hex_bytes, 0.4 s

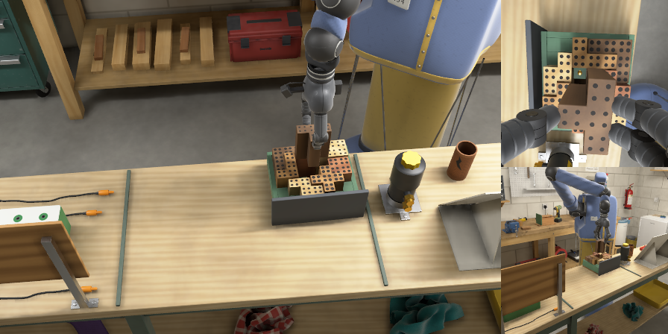R 126 1020 921, 0 100 -1, -7 1 100, 49, tips 0 -36 176, 15 36 178, -15 36 178. Base. Camera 1258, -2 78 62, 100 3 0

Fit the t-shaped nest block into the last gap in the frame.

7CA80F8CE8067F37ABC67800800800800800800800800800800800800
